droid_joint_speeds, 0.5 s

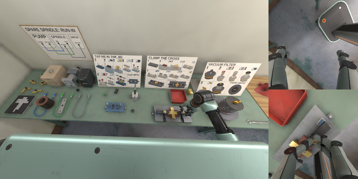R joints -11 37 114 37 -98 149, 360 -369 939, 0 0 -100, -70 -71 0, 2, tips 0 -10 146, 12 9 147, -12 10 147. L joints -58 32 123 18 -62 69, 108 330 832, 0 0 -100, -64 -77 0, 126, tips 0 75 145, 12 -74 147, -12 -74 147. Torso joints 861. Base. Camera 121 2 1609, 54 2 -84, 3 -100 0

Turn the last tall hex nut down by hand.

[0.00, 0.00, 0.00, 0.00, 0.00, 0.00, 0.85, 0.000, -0.017, -0.001, 0.000, 0.017, 0.001, 0.000, 0.015, -0.002, 0.00, 0.00, 0.00, 0.00, 0.00, 0.00, 0.00, 0.000, 0.000, 0.000, 0.000, 0.000, 0.000, 0.000, 0.000, 0.000, 0.000, 0.000, 0.000, 0.000]
